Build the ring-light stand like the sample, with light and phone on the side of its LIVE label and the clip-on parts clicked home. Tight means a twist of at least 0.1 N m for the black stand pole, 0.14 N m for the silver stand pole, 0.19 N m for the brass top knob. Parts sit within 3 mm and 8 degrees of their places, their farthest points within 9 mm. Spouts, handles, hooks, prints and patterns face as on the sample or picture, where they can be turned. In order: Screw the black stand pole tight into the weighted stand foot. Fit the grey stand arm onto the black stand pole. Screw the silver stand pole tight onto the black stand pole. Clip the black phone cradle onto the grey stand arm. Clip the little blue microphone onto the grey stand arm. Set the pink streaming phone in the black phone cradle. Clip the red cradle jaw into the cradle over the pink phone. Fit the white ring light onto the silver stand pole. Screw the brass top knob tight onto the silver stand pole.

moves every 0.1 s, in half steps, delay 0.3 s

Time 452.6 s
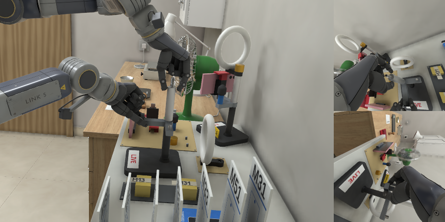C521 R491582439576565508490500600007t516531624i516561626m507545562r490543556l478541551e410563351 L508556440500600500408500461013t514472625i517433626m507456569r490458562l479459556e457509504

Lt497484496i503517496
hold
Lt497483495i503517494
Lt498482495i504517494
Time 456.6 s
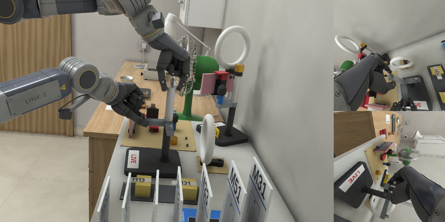C521 R491582439576565507490500600007t515530625i516560625m507545562r490543556l478541551e410563351 L509556440500600500408500461011t517472625i516434625m507456569r490458562l479459556e457509504

Lt497484495i503516495
Lt497483495
Li504517494
Lt499481495i504517494
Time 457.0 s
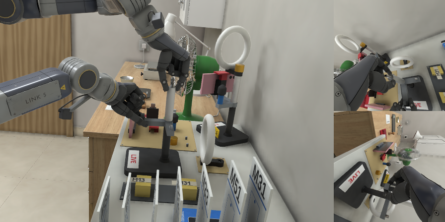C521 R491582439576565507490500600007t515530625i516560625m507545562r490543556l478541551e410563351 L509556440500600500408500461007t515469624i516437625m507456569r490458562l479459556e457509504

Rt502513497i502489497 Lt500481496i503518495
Lt501480496
Li498517494
Lt505481496
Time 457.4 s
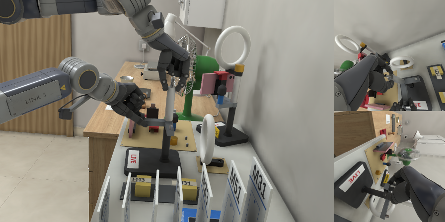C521 R491582439576565507490500600007t515531625i516560625m507545562r490543556l478541551e410563351 L508556440500600500408500461004t508467624i523440625m507456569r490458562l479459556e457509504

Lt496499500i504500500
L499500504t495502500i506498500
Lt497503500i504496500
Lt503505500i497494500
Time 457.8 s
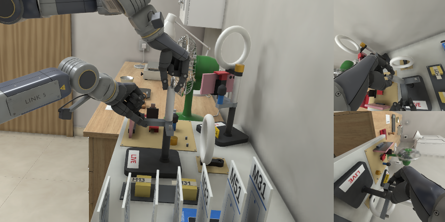C521 R491582439576565508490500600007t516531625i517561626m506545562r490543556l478541551e410563351 L508556439500600500408500461000t503464625i526442625m507456569r490458562l479459556e457509504

Lt511507500i490493500
Lt515506500i486494500
Lt512503500i490498500
Lt506495499i495506499
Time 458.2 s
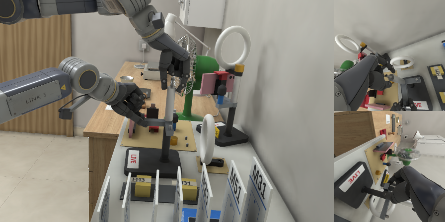C521 R491582439576565507490500600007t516531625i517561626m506545562r490543556l478541551e410563351 L509557440500600500408500461009t505469625i525436626m507456569r490458562l479459556e457509504

Lt502486497i500514497
Lt501482495i502518495
Lt497484495i503517495
hold
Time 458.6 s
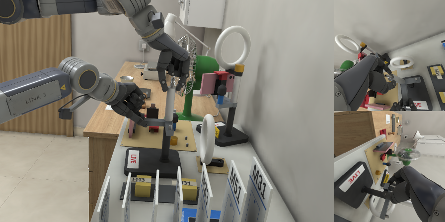C521 R491582439576565508490500600007t516531625i517561626m506545562r490543556l478541551e410563351 L509557440500600500408500461008t517469624i515437625m507456569r490458562l479459556e457509504

Lt497483495i504517494
hold
Lt499482495i504517494
Lt500481495i503517494
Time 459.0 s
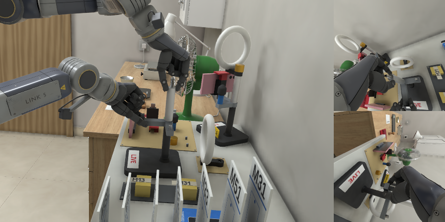C521 R491582439576565508490500600007t516531625i517561626m506545562r490543556l478541551e410563351 L509557440500600500408500461007t513469624i517438625m507456569r490458562l479459556e457509504

Lt501480496i501518494
Li499518494
Lt505481496
Lt497498500i503501500
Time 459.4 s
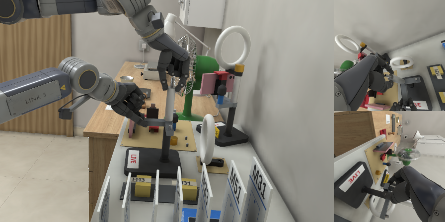C521 R491582439576565508490500600007t516531625i517561626m506545562r490543556l478541551e410563351 L508557440500600500408500461003t507466624i524440625m507456569r490458562l479459556e457509504

Lt496502500i504498500
Li504497500
Lt501504500i500495500
Lt508507500i493493500
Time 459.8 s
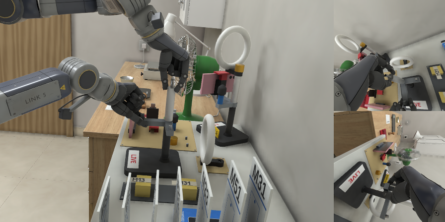C521 R491582439576565508490500600007t516531625i517561626m506545562r490543556l478541551e410563351 L508556440500600500408500461001t502465624i528442625m507456569r490458562l479459556e457509504

Lt513507500i487493500
Lt513505500i487495500
Lt509498499i493502499
Lt504489498i499511498
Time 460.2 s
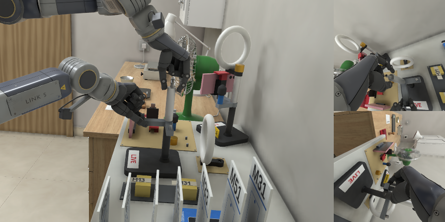C521 R491582439576565508490500600007t516531625i517561626m506545562r490543556l478541551e410563351 L509557440500600500408500461011t509471625i523434625m507456569r490458562l479459556e457509504

Lt502483496i502518496
Lt497484496i502517496
hold
Lt497484495i503517494
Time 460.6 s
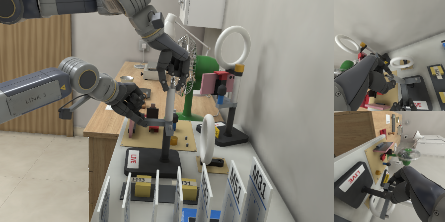C521 R491582439576565508490500600007t516531625i517561626m506545562r490543556l478541551e410563351 L508557440500600500408500461007t517469624i516437625m507456569r490458562l479459556e457509504

Lt498483495i504517494
Lt499482495i505517494
Lt500481495i504517494
L497500501t501480496i502518494
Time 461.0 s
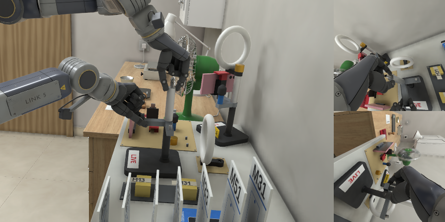C521 R491582439576565508490500600007t516531625i517561626m506545562r490543556l478541551e410563351 L509556440500600500408500461007t513469624i517438625m507456569r490458562l479459556e457509504

hold
Lt504481496i498517494
Lt498498500i503502500
Lt497500500i504499500
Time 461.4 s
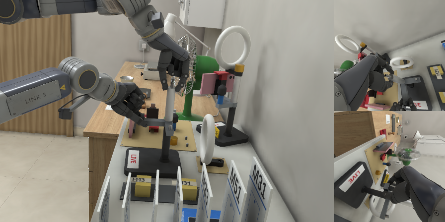C521 R491582439576565508490500600007t516531625i517561626m506545562r490543556l478541551e410563351 L508556440500600500408500461002t506465624i525441625m507456569r490458562l479459556e457509504

Lt496502500i505497500
Lt499503500i502496500
Lt505506500i496494500
Lt512507500i489493500
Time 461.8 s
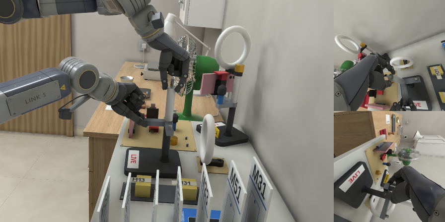C521 R491582439576565508490500600007t516531625i517561626m506545562r490543556l478541551e410563351 L508557440500600500408500461002t501465624i529441625m507456569r490458562l479459556e457509504

Lt514506500i486495500
Lt511501500i490499500
Lt505493499i496508499
Lt502485497i501516497
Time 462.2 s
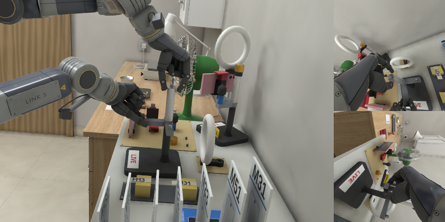C521 R491582439576565508490500600007t516531625i517561626m506545562r490543556l478541551e410563351 L509557440500600500408500461013t512472625i520433625m507456569r490458562l479459556e457509504

Lt501482495i503518495
Lt497484496
Lt497484495
Lt497483495i503517494
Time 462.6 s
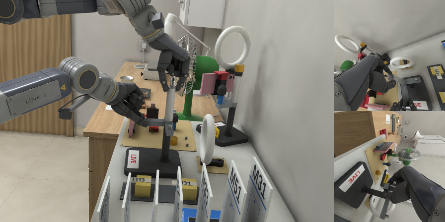C521 R491582439576565508490500600007t516531625i517561626m506545562r490543556l478541551e410563351 L509557440500600500408500461007t517469624i516437626m507456569r490458562l479459556e457509504

Li503517494
Lt498482495i503518494
Lt500481495i503518494
Lt501480496
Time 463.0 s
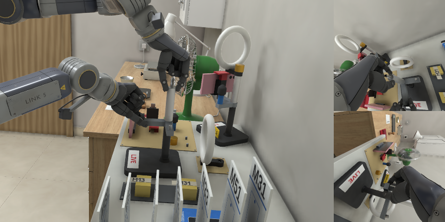C521 R491582439576565508490500600007t516531625i517561626m506545562r490543556l478541551e410563351 L509557440500600500408500461006t512468624i518438626m507456569r490458562l479459556e457509504

Li499517494
Lt505481496i497517494
Lt497499500i503500500
Lt496502500i505498500
